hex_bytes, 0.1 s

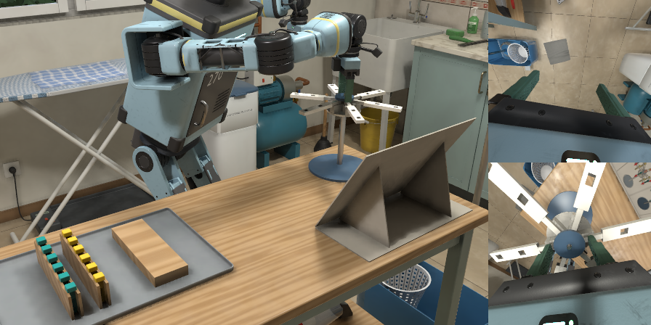R 306 515 1595, -1 100 0, 9 0 -100, 68. L 214 532 2173, 0 100 0, -41 0 91, 110. Base. Camera 770, 0 42 91, 100 0 0

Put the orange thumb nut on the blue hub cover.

802802783800800800626800800800800800800000800800800
